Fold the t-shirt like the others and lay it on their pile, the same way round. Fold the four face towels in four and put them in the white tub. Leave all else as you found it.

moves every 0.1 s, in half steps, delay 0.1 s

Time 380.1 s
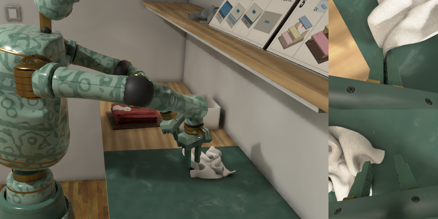C521 R537668538506600504423507437037e486586489 L530672587537593501445523420003e466610643

R501502511 L494496513508520509500
R500502506500502500500 L495498509505516506500
R499500504 L499498504503508505500
hold
L498498499
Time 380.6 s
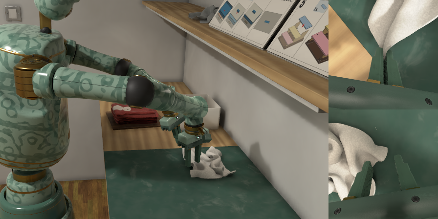C521 R538669540505600504421507439037e487586490 L529671589531595501433522429003e466609644

hold
hold
hold
hold
R500500500500506500500
R502502501500512500500
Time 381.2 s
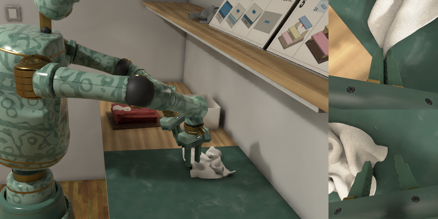C521 R538669540506600504421507439037e487586490 L529671589531595501433522429003e466609644

R503506503500520500500
R503508503501524498500
R503512503501528498500
R501518502500530500500
R501522502500532500500
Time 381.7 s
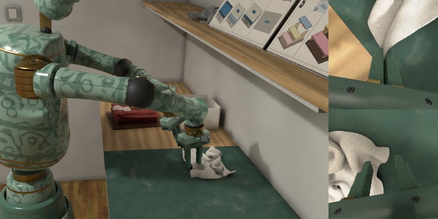C521 R539671541507600503410507457037e487589492 L529671589531595501434522429003e466609644

R503522503500530500500
R501524502500524500500
R501526502501516498500
R500524500501510498500
R500520500500506500500
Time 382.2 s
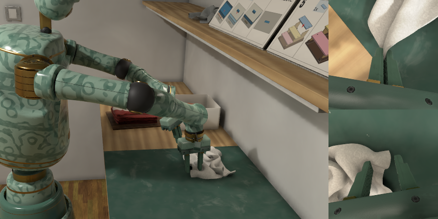C521 R539678542507600502403507477037e487593495 L529671589531595501433522429003e466609644

R500510500
hold
hold
hold
R498500499
R498504499
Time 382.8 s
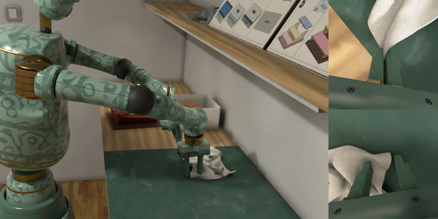C521 R539681542507600502402507479037e487594496 L529671589531595501433522429003e466609644

R500506500
R500504500
R500504500
R498504499
R498506499
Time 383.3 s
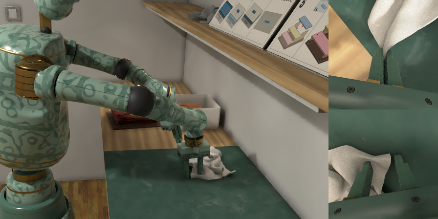C521 R539682541507600502402507479037e487596496 L529671589531595501434522429003e466609644

R498506499
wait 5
R498506499
hold
R500504500500500500495
R502504501
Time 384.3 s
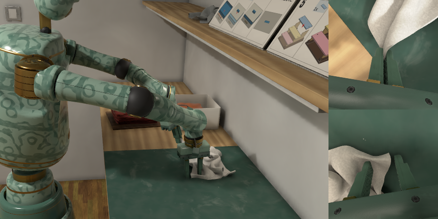C521 R539682541507600502402508479036e487596496 L529671589531595501434522429003e466609644

R502506501500500500493
R504504501501500498500
R502504501501500498497
R504504501
R504504501501500498495
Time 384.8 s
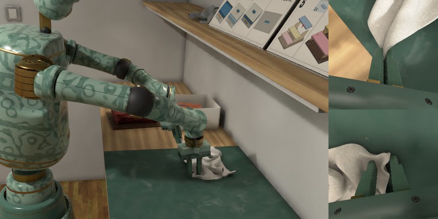C521 R541682542509600502403509479022e487596497 L529671589531595501434522429003e466609644

R506506502
R504504501501500498496
R506504502501500496500
R504504501501500496496
R506506502502500494500
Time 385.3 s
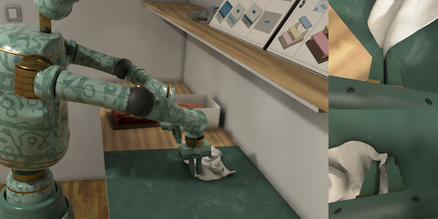C521 R542682542512599503403512479009e487596496 L529671589531595501434522429003e466609644

R504506501501500496497
hold
R501506498
hold
R501504498
R501506498500502500490
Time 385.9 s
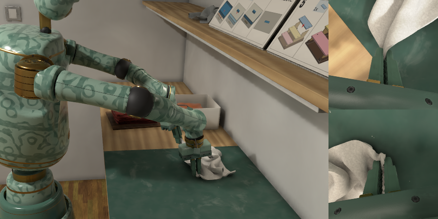C521 R543682542514599503403514479006e487596496 L529671589531595501434522429003e466609644

hold
hold
R499506498
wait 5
R494496498501500498500 L499496502500506500500
R492488498 L499490504500512500500
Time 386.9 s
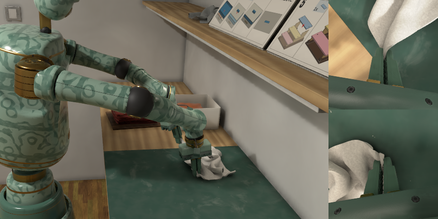C521 R543682542515599504403515480004e487596495 L529671589531595500432522430003e466609644

R490474497503500497500 L498482508502516501500
R490462499504500495500 L496478513502520501500
R487456500506500493500 L495474515502524501500
R485452500506500493500 L493470517502526501500
R485448500506500493500 L494466519502528501500
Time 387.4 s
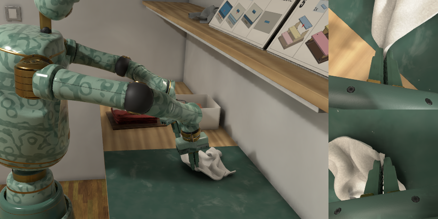C521 R540672542520598508404521480004e486589487 L528665592531595496420523444003e465606650

R485448500506500495500 L494464521502526501500
R485446502506502493500 L492462525502520499500
R484446506506502493500 L490460526504514495500
R484444512504502493500 L488456528502512492500e488474540
R482442518504502493500 L485450529500510492500
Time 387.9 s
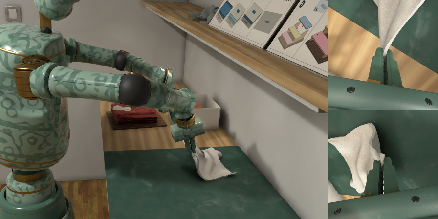C521 R536658543526596512406528482004e484580480 L526655599533594492413527459003e462601660

R481438521505502491500 L482448532500510492500
R480438523507502492500 L481446534502510492500
R479440527506502493500 L481444536502510492500
R478442531504502493500 L478444537500508492500
R480440532504502493500 L476444539500508492500
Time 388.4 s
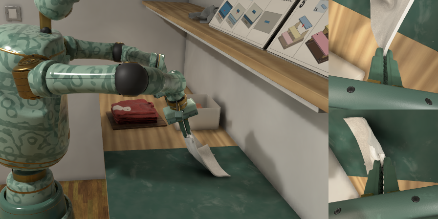C521 R531642550533593517408535486004e482572478 L521640608540591489412534467003e456594672

R480440532505502491500 L478444537502510492500
R479442529505502491500 L479444535502508492500
R479446527503502490500 L478446537502506492500
R481446528503502490500 L478446539503504490500
R481446528503504490500 L480446540501502490500
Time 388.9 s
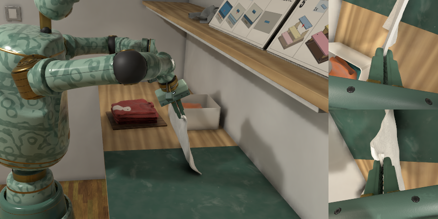C521 R525627559540589521411543488004e481565479 L515626617546588488413542474003e448588682

R479448527503504490500 L480448540501500490500
R479448527503502490500 L480448540503498490500
R479452527503502490500 L478450537503498490500
R482458524502502492500 L479456533503500490500
R486466519502504494500 L484464531502500492500
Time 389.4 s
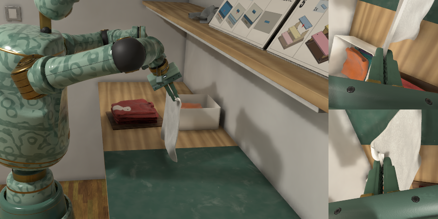C521 R520613567547585523414550491004e480558483 L510613626554583488417550475003e439583690

R490476512501504496500 L489474524
R496488505 L495484515501498498500
hold
hold
hold
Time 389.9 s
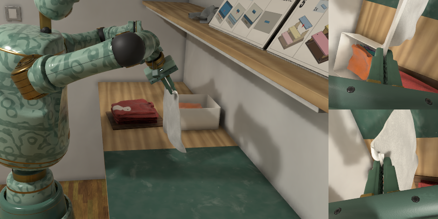C521 R518610569549584524415552492004e480556485 L508610628555582488418551475003e436582692

hold
hold
hold
hold
hold
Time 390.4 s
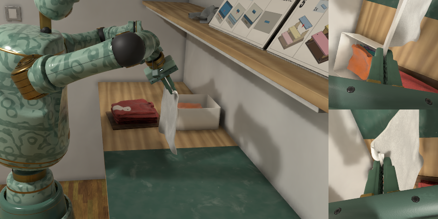C521 R518610570549584524415552492004e480556485 L508610628555582488418551475003e436582692

hold
hold
hold
hold
hold
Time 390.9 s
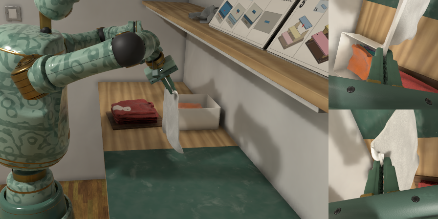C521 R518610569549584524415552492004e480556485 L508610628555582488418551475003e436582692

hold
hold
hold
hold
hold
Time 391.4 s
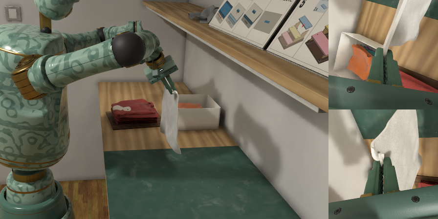C521 R518610569549584524415552492004e480556485 L508610628555582488418551475003e436582692

hold
hold
hold
hold
hold
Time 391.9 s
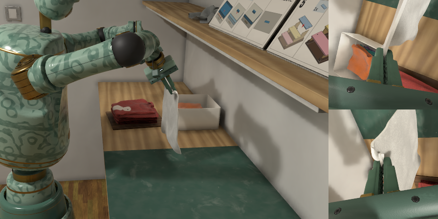C521 R518610569549584524415552492004e480556485 L508610628555582488418551475003e436582692

hold
hold
hold
hold
hold
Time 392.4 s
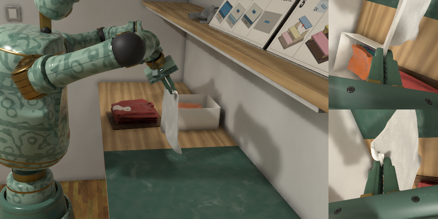C521 R518610569549584524415552492004e480556485 L508610628555582488418551475003e436582692

hold
hold
hold
hold
hold
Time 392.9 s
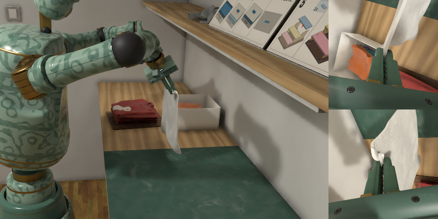C521 R518610569549584524415552492004e480556485 L508610628555582488418551475003e436582692

hold
hold
hold
hold
hold
